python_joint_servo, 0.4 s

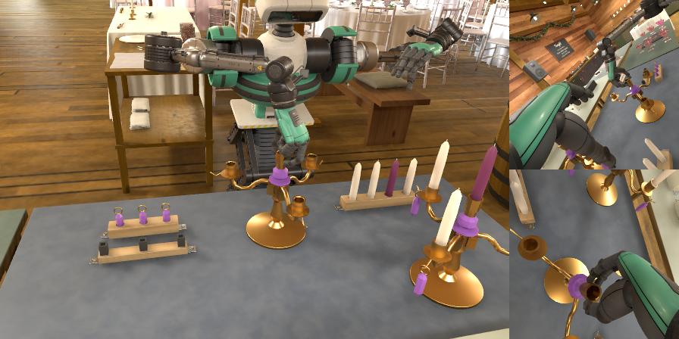R joints 117 41 -99 98 100 -78 17, 498 -113 243, -31 -25 -91, 70 58 -40, 27, tips 12 25 124, 24 66 125, 6 68 125, -9 40 58, -21 40 53. L joints 127 105 -90 124 141 -62 -40, 381 263 393, 25 -44 -87, -43 75 -50, 96, tips 15 12 123, 21 -106 124, 4 -106 125, -13 -107 122, -28 -104 102. Torso joints 208. Base. Camera 1386 -409 716, -85 21 -49, 22 97 4
right.servo_j([2.050, 0.718, -1.730, 1.711, 1.746, -1.365, 0.293])
right.gripper.move(0.027)
right.move_thumb(0.012, 0.025, 0.124)
right.move_index(0.024, 0.066, 0.125)
right.move_middle(0.006, 0.068, 0.125)
right.move_ring(-0.009, 0.040, 0.058)
right.move_little(-0.021, 0.040, 0.053)
left.servo_j([2.211, 1.830, -1.565, 2.158, 2.460, -1.077, -0.697])
left.gripper.move(0.096)
left.move_thumb(0.015, 0.012, 0.123)
left.move_index(0.021, -0.106, 0.124)
left.move_middle(0.004, -0.106, 0.125)
left.move_ring(-0.013, -0.107, 0.122)
left.move_little(-0.028, -0.104, 0.102)
torso.move(0.208)
base.move(0.000, 0.000, 0.000)

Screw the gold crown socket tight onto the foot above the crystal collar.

right.servo_j([2.070, 0.716, -1.765, 1.733, 1.684, -1.384, 0.652])
right.gripper.move(0.011)
right.move_thumb(0.020, 0.056, 0.113)
right.move_index(0.022, 0.054, 0.121)
right.move_middle(0.005, 0.053, 0.119)
right.move_ring(-0.010, 0.041, 0.057)
right.move_little(-0.021, 0.040, 0.052)
left.servo_j([2.210, 1.825, -1.566, 2.155, 2.458, -1.075, -0.696])
